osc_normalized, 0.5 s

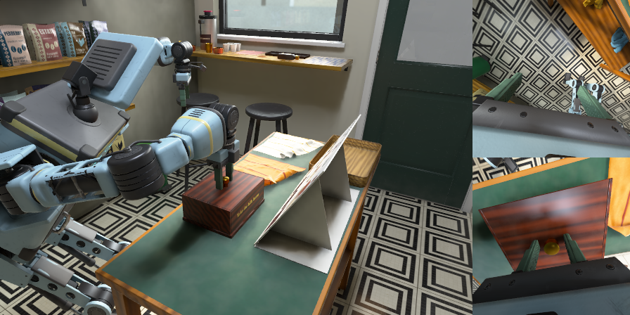R 579 -74 109, 1 0 -100, 49 87 1, 48. L 391 453 214, 0 0 -100, 0 -100 0, 110. Base. Camera 611 -925 606, 0 90 -44, 100 0 1

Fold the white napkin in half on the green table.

[-0.007, 0.016, 0.111, 0.014, 0.002, -0.026, 0.09, 0.000, 0.000, 0.000, 0.000, 0.000, 0.000, -1.00, 0.000, 0.000, 0.000]
